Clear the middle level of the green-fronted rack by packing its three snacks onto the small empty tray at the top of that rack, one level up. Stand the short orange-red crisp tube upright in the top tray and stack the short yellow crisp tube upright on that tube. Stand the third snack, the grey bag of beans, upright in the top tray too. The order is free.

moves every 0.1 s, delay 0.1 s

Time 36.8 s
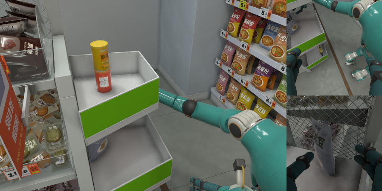C535 R452697495425528440438500578081t500450645i512549647m488549647e558688488 L545631334505568573600503491126t500575645i512426647m488426647e563654258

hold
R491501487500497500500
R482502474500494500500t500504500i500496500m500496500
R477501467500492500500t500512500i500488500m500488500
R478501465501491499500i500488500m500488500
R481501467501492499500t500509500i500488500m500488500
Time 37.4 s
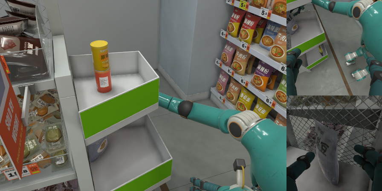C535 R446697486429528435432500574074t500454645i512545647m488545647e550686484 L545631334505568573600503491126t500575645i512426647m488426647e563654258

R485501472501495500500t500509500i500488500m500488500
R489501478500497500500t500511500i500488500m500488500
R492500483500498500500t500512500i500488500m500488500
R496501490t500512500i500488500m500488500
Rt500512500i500488500m500488500
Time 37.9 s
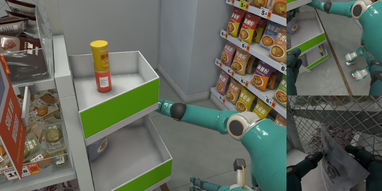C535 R438698471436529429426500567037t500472646i512526647m488526647e541685477 L545631334505568573600503491126t500575645i512426647m488426647e563654258

Rt500502500i500498500m500498500
Rt500507498i500495498m500495498
Rt500511496i500492497m500491497
Rt500513496i500490497m500489497
hold
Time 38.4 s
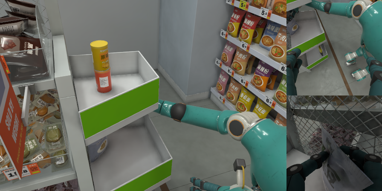C535 R438698471436529429426500567016t500483644i512515645m488517646e542685477 L545631334505568573600503491126t500575645i512426647m488426647e563654258

hold
Rt500506499i500497500m500494499
Ri500497500
hold
Rt500506497i500496499m500494498
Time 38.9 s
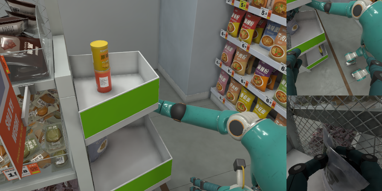C535 R438698471436529429426500567006t500488644i512510645m488512645e542685477 L545631334505568573600503491126t500575645i512426647m488426647e563654258

R501499500t500507497i500496499m500494498
R504495499i500496499m500494498
R507490496t500506498e511509506
R510489492499502500500e519515509
R514491487499503501500
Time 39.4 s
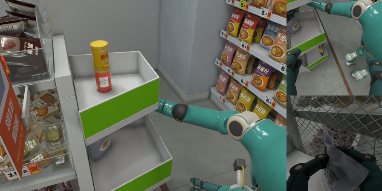C535 R441695469435529430427500568003t500489643i512509645m488511645e547689480 L545631334505568573600503491126t500575645i512426647m488426647e563654258

R519493482499504502500t500506498i500496499m500494499
R521494477499504502500
R521495475499504501500
R519496473499505501500t500507498i500496499m500494498
R520497470499505502500m500494498
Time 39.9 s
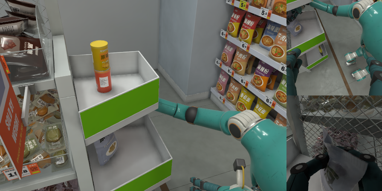C535 R451692456429528435433500574002t500490644i512508645m488510646e564698486 L545631334505568573600503491126t500575645i512426647m488426647e563654258

R521497467499506502500i500495498
R520497466499506502500t500507497m500493498e524508504
R519497465500506502500e519505503
R517499467500505502500
R516499469500504501500
